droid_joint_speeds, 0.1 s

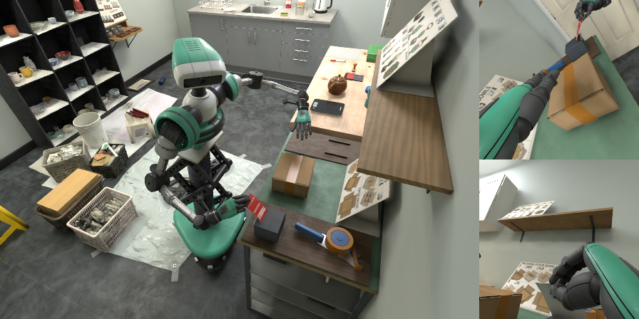R joints -20 16 24 109 135 -61 -79, 455 -255 998, 53 79 -29, 46 2 89, 0, tips 15 40 124, 23 52 124, 6 52 125, -10 42 56, -22 42 51. L joints 38 73 -35 96 124 -62 -72, 536 284 1002, 13 -25 -96, -26 93 -28, 29, tips 55 -104 74, 27 -143 97, 4 -153 102, -17 -144 98, -40 -123 85. Torso joints 321. Base. Camera 785 -940 1930, -34 66 -67, 90 43 -4

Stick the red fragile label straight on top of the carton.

[-0.08, 0.10, -0.39, 0.49, -0.09, 0.57, 0.11, 1.00, 0.000, 0.000, 0.000, 0.000, 0.000, 0.000, 0.000, 0.000, 0.000, 0.000, 0.000, 0.000, 0.000, 0.000, 0.000, 0.03, 0.00, 0.00, 0.01, -0.01, -0.01, 0.03, 0.70, 0.000, 0.000, 0.000, 0.000, 0.000, 0.000, 0.000, 0.000, 0.000, 0.000, 0.000, 0.000, 0.000, 0.000, 0.000, -0.009, 0.000, 0.000, 0.00]
